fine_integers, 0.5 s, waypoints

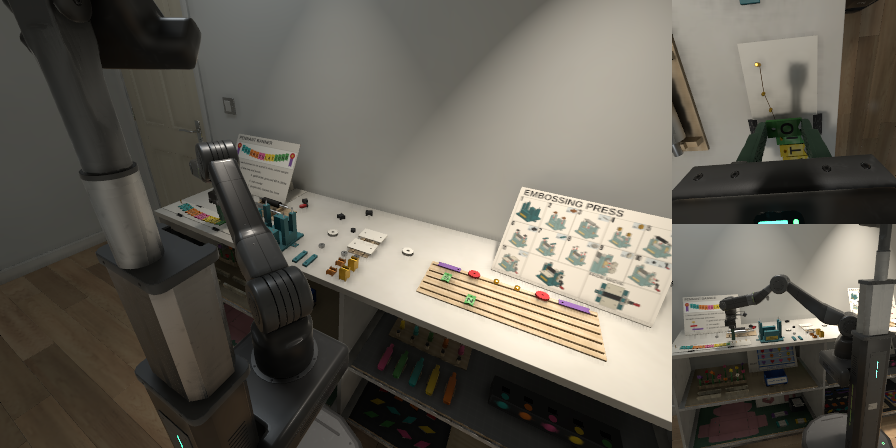R 433 620 50, 0 0 -100, -100 0 0, 45. Base. Camera -311 -365 654, 75 45 -49, 52 -85 1
43316,62048,5034,22182,-22207,28,4500,0,0,0

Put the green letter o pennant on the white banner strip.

43385,61864,5027,22178,-22202,29,3512,2,12,2
